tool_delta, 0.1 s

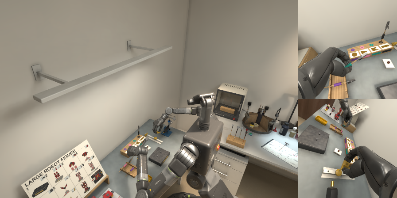R 83 1090 1338, -17 98 -13, -78 -21 -58, 22, tips 15 29 124, 23 66 125, 6 66 125, -10 41 59, -21 40 54. L -106 1083 1065, 13 90 41, 88 9 -46, 8, tips 15 -36 124, 24 -59 125, 7 -59 125, -10 -41 59, -22 -40 53. Base. Camera 1961, 0 48 87, 100 0 0

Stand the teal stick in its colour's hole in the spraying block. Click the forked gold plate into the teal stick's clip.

R483507483491495519485t500505499i500497499m500498499r500500500l500499500 L528481501501520496492t500494498i499503499m500503499r500500501l500500501 B500500500
